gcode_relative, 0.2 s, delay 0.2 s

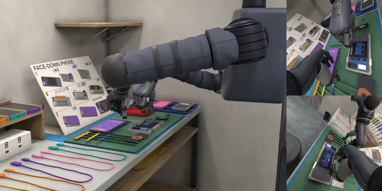R 444 -211 912, 0 2 -100, 24 97 2, 6, tips 18 32 106, 18 62 108, 6 44 74, -10 40 66, -21 39 60. L 513 -103 913, 1 -2 -100, -53 85 -2, 11, tips 18 -28 106, 18 -65 107, 6 -43 74, -10 -40 66, -21 -39 59. Base. Camera 54 1215 1291, 27 -94 -20, -96 -27 0

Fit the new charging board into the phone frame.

T1 G91 G1 X-0.3 Y0.9 Z-7.7 A0.0 B0.0 C0.0 S6.3
T2 G91 G1 X12.9 Y18.6 Z0.1 A0.4 B0.2 C7.6 S11.3
